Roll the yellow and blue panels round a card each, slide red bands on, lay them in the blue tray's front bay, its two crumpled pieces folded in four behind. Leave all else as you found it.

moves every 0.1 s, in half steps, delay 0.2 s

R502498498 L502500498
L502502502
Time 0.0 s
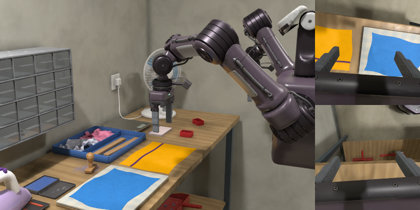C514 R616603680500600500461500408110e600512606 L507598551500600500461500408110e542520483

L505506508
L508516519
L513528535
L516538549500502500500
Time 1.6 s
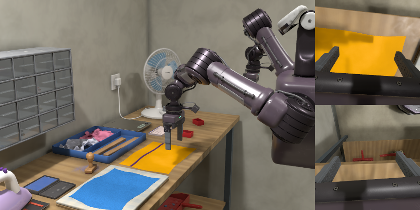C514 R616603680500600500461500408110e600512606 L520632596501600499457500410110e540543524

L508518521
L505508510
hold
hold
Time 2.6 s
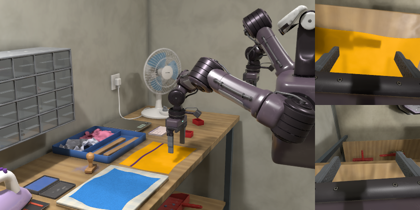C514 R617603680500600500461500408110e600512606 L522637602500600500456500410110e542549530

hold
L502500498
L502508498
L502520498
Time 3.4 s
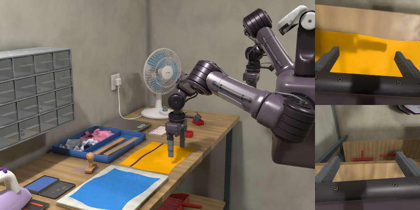C514 R617603680500600500461500408110e600512606 L522644602500600500456500410110e540554531

L502510498
R502498496 L504502498500500500500
hold
hold
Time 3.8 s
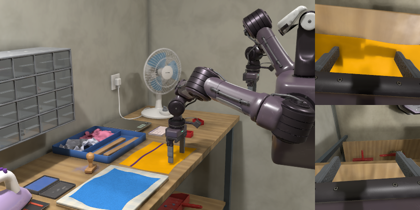C514 R617603680500600500461500408110e600512606 L522647602500600500456500410110e540556531

L500498496
L500500496
L500502496
L502504498
hold
L502502496
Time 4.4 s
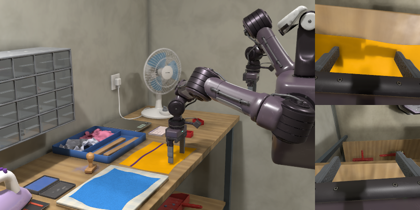C514 R616603680500600500461500408110e600512606 L522648601500600500457500410110e540557531

L502504496
L502504496
L502502498
L502502498
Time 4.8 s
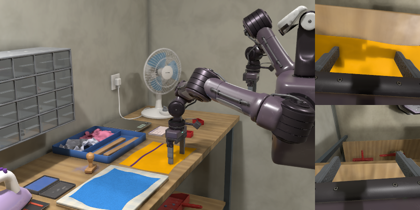C514 R616603680500600500461500408110e600512606 L522649602500600500456500410110e540557531

L502504496
L502506496
L502498498
hold
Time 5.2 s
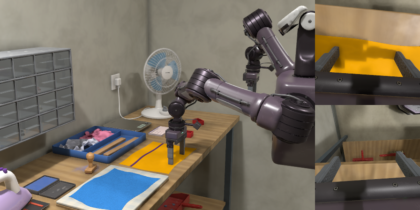C514 R617603680500600500461500408110e600512606 L522649602500600500457500410110e540558531

hold
hold
hold
hold
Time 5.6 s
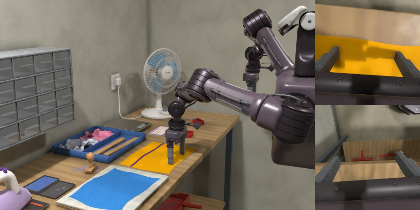C514 R616603680500600500461500408110e600512606 L522649602500600500456500410110e540558531

L502500496
hold
L502502496
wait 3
L505504494
L509504491
L513502491
L517502491
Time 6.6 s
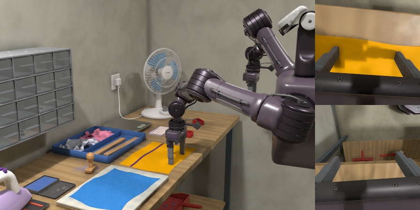C514 R617603680500600500461500408110e600512606 L522649601500600500457500410110e539557531

L519502488
L519504488
L519504488
L521504488
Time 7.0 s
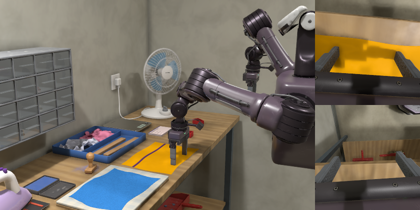C514 R616603680500600500461500408110e600512606 L525649600500600500457500410110e538557529

L521504488
L521504488
L521504488
L519504488
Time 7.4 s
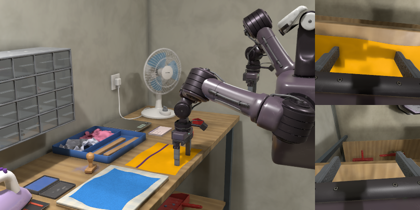C514 R616603680500600500461500408110e600512606 L529649598500600500457500410110e536556527

L515504491
L513504493
L509502493
hold
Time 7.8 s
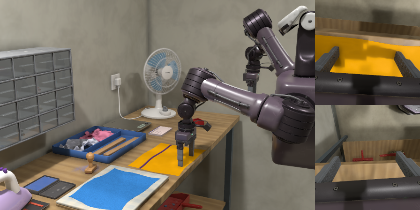C514 R617603680500600500461500408110e600512606 L532649597500600500457500410110e536556525

hold
R496498494500498500500 L504494498
R487498493500496500496 L504482496
R473500490500490500500 L501460494
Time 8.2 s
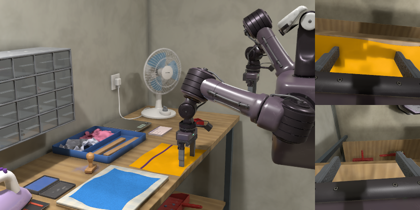C514 R616603680500600500462500408110e600512606 L533649596500600500457500410110e535556525

R461500485500486500492 L501446486500500500488
R448502482502482500500 L497446462500504500500
R438504479502480500488 L493452438500510500476
R432504476500478500500 L489458423500512500500e476466430
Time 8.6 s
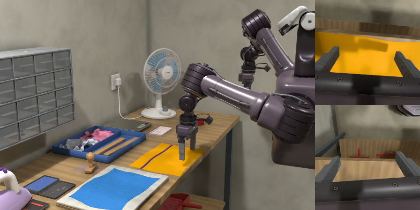C514 R608604678500600500471500404102e597513602 L532639593500600500455500411110e534550520

R430502476500476502496 L491462416500512498464e482462425
R430504478500476502500 L493462416500512498500e492454424
R430504478500476500495 L493462416498512500477e498458424
R430504480500476500500 L491466414498512500500e495472422
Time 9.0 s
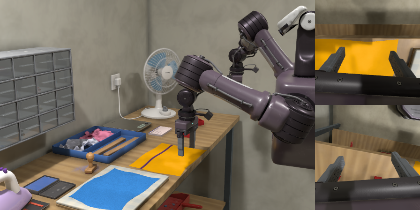C514 R592605673500600500489500401093e593514597 L530630575500600501447501415074e530541503

R430504478500476502495 L491474412500510500494e495482420
R428504478500476502500 L490484410e503478419
R430504476500476500496 L490492408500500500493e511478421
R430504478500476500500 L490494410e511488421
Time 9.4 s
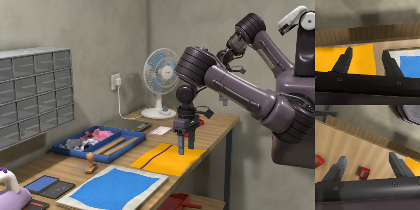C514 R576606668500600500507500400083e590516594 L528625557500600500442500419058e530535484

R430504478500476502495 L492494410498500498494e511500419
R430504478500476502500 L492494408e513508419
R430504480500476500496 L492494408500500500494e517512418
R432504480500478500500 L490494410500500500500
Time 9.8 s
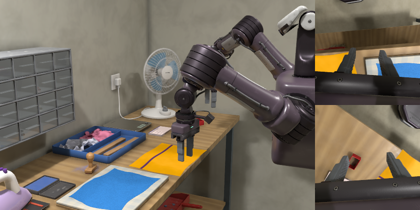C514 R560608664500600500526500403074e587519593 L526624537501600500442500419045e533534465

R436504479500478502497 L491496412498500500495
R444504483500480502500 L493496420e531504439
R457502488500484502500 L496496434e534496449
R473502492500490500500 L498496456e521502466
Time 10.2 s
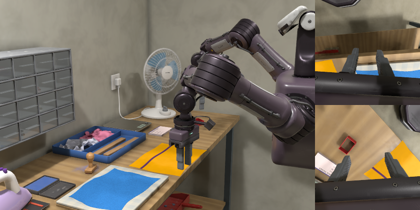C514 R545609659500600500541500409067e585522594 L524623518501600500442500419034e539537447

R486502495500494500500 L500496474
R494500501 L501498488
L502498498500500500500
L502498500
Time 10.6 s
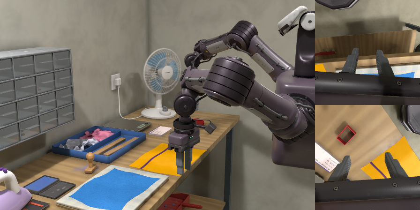C514 R541609658500600500546500411067e584523595 L523622511500600500442500419034e543538441

hold
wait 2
L502500502
R504498500 L502500504
hold
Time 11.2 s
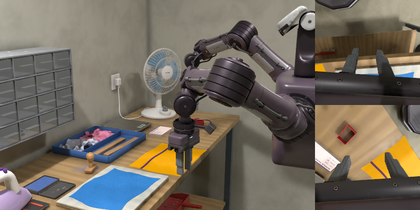C514 R541609658500600500546500411067e584523595 L523622511501600500442500419034e543538441

hold
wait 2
R504500502
R505502508502498498500
R507502515506496496500
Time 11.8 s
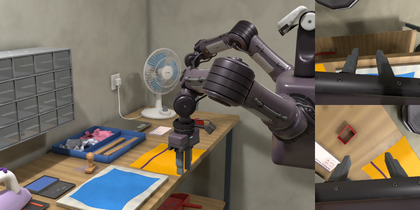C514 R541609658500600500546500411067e584523595 L523622511501600500442500419034e543538441

R510504521508494495500 L502498500
R512506525507492493500
R513506531509490491500e491512513
R513504539511490489500e491512513
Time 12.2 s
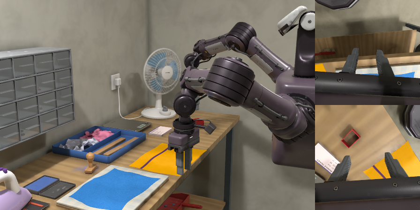C514 R543610662504600505550502414067e582525595 L523622511501600500442500419034e543538441

R518506543513488485500e487518513
R520506546513486483500
R520502550515484483500
R523502554514482479500e481528510
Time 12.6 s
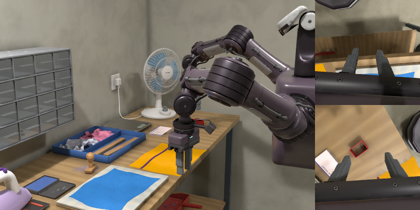C514 R546611672514598514558504419067e580528597 L523622511501600500442500419034e543538441

R523500556514480475500e483528513
R525498560516480473500e481534512
R525494560516478471500e479538510
R523490558513478469500e479540510
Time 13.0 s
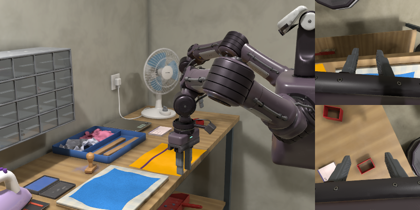C514 R550612685528592528570500428067e576534599 L523622511501600500442500419034e543538441

R523486558513478465500e479544512
R521484556513476461500e479548510
R517480553511476459500e479550510
R514478547510478457500e481554510
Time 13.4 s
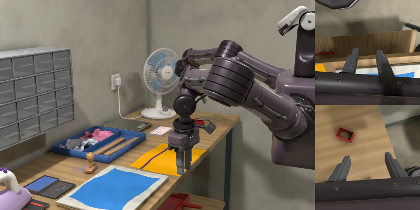C514 R555609698545578543580486441067e571543600 L523622511500600500442500419034e543538441

R512476543508478453500e483556509
R503474538506478449500e485560511
R497472530504480450500e487560511
R492474523504482448500e487566509
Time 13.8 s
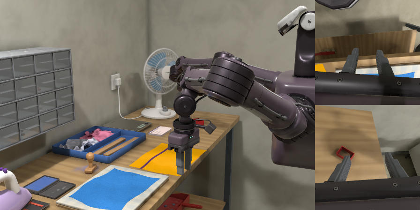C514 R556604708561557556579461453067e567554602 L523622511500600500442500419034e543538441

R485472515503482444500e491572507
R476468506505484441500e492576505
R465460495507486439500e494578504
R457450486513488441500e500578502
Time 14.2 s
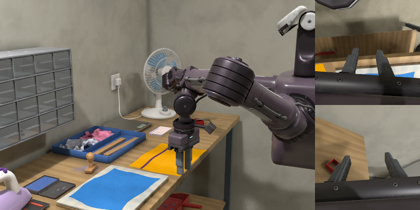C514 R552598711571527565562432461067e565568602 L523622511500600500442500419034e543538441

R452438476520490448500e504568502
R449430468527492460500e506556501
R449422464534492469500
R448420456536490475500
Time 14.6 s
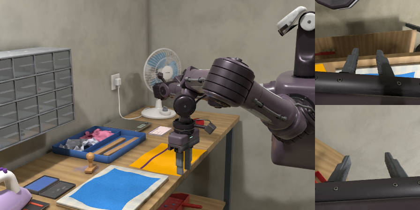C514 R541585707569489571535419454067e565583601 L523622511501600500442500419034e543538441

R443422449538490475500
R436426435540488477500
R433436425540486477500
R430446414540484477500
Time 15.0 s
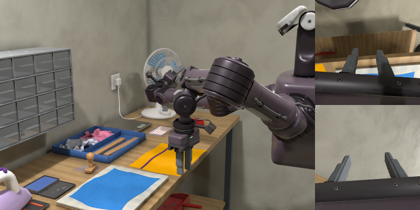C514 R527569695558457569525429434067e566590600 L523622511501600500442500419034e543538441

R428460404540484477500
R425472394540484477500
R428480390538486475500
R435486393536490471500
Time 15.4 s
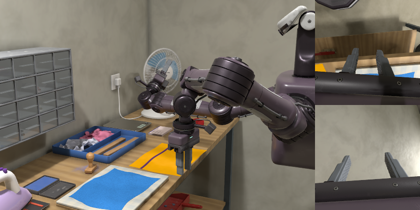C514 R510560674541429558524447418067e568597598 L523622511501600500442500419034e543538441

R440486403535496467500
R445480418535508461500
R451472438534524455500
R452468454534542451500e515516539
